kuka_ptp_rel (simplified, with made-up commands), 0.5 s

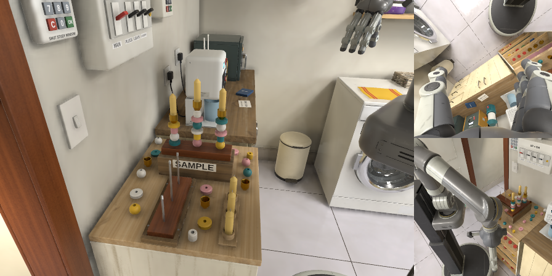R joints 93 14 51 107 -33 76 -149, 372 -351 420, 1 0 -100, 0 100 0, 152, tips 0 -92 176, 30 90 178, 0 90 178, -30 90 178. Torso joints 892. Base. Camera 10 728 564, 65 -59 -48, -66 -75 2

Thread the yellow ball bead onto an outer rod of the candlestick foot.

PTP_REL {A1 0.98, A2 -0.86, A3 0.11, A4 0.48, A5 0.94, A6 -0.21, A7 -1.07}
SET_base({forward 54.6, left 0.0, turn_left 0.04})
